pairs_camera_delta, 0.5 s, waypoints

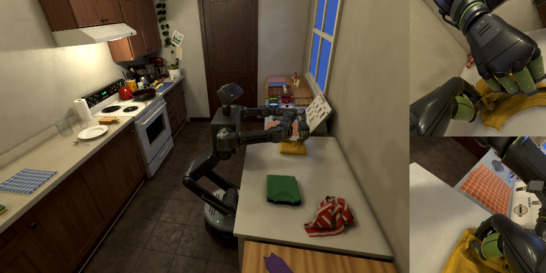R 628 16 1716, 1 96 27, 33 -26 91, 2, tips 16 42 122, 20 59 125, 4 59 124, -12 55 122, -28 57 109. L 744 22 1683, 2 99 14, 23 -14 96, 0, tips 16 -44 122, 21 -60 126, 4 -58 125, -12 -53 122, -28 -55 109. Base. Camera 1795, -11 -86 -49

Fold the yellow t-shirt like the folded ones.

R: position x=+3 y=-3 z=+8 rotation rx=+3.5 ry=+0.3 rz=-1.4 grip=+18 thumb thumb_x=-1 thumb_y=-14 thumb_z=+2 index index_x=+0 index_y=+5 index_z=+0 middle middle_x=+1 middle_y=+5 middle_z=+1 ring ring_x=+0 ring_y=+9 ring_z=+0 little little_x=+0 little_y=+9 little_z=+0 | L: position x=+2 y=-3 z=+8 rotation rx=+5.9 ry=+0.0 rz=-1.4 grip=+20 thumb thumb_x=-2 thumb_y=+16 thumb_z=+2 index index_x=+0 index_y=-5 index_z=+0 middle middle_x=+0 middle_y=-6 middle_z=+0 ring ring_x=+0 ring_y=-11 ring_z=+0 little little_x=+0 little_y=-11 little_z=+0 | base forward=+0 left=+0 turn_left=+0.0
